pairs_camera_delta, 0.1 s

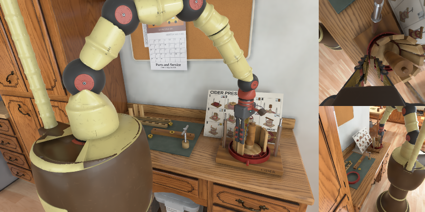R 399 153 945, 8 92 39, 81 -29 51, 22. Base. Camera 699, -9 -92 -39

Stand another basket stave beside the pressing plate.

position x=-3 y=-20 z=-7 rotation rx=-0.3 ry=+0.2 rz=-0.3 grip=+6 | base forward=+0 left=+0 turn_left=+0.0
